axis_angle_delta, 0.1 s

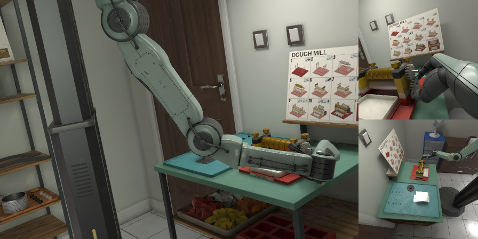R 630 50 821, -4 84 -54, 89 28 36, 22, tips 18 28 149, 20 84 149, 8 54 76, -14 52 68. Base. Camera -1 -1158 1300, 16 97 -20, 97 -19 -16

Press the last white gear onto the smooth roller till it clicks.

position: -0.1 0.1 0.0; rotation: -0.39 -0.10 0.91 3.1; gripper: 0.7; thumb: 0.2 1.8 -0.4; index: 0.2 -1.6 -0.4; middle: 0.0 -0.1 0.1; ring: 0.0 -0.1 0.1
base: 0.0 0.0 0.0
